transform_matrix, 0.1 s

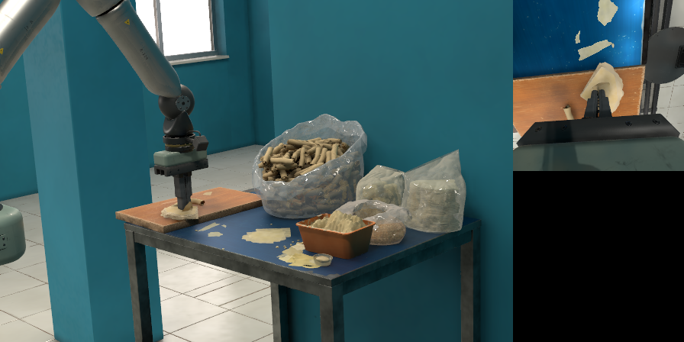R 525 -47 39, 0 0 -100, -100 3 0, 2. Camera -575 -1489 486, 66 72 -21, 73 -68 -6
matrix: -0.035 -0.999 0.003 0.525 -0.999 0.035 0.000 -0.047 0.000 -0.003 -1.000 0.039; gripper: 0.002

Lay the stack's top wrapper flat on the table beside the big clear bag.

matrix: -0.034 -0.999 0.004 0.525 -0.999 0.034 0.001 -0.047 -0.001 -0.004 -1.000 0.053; gripper: 0.003
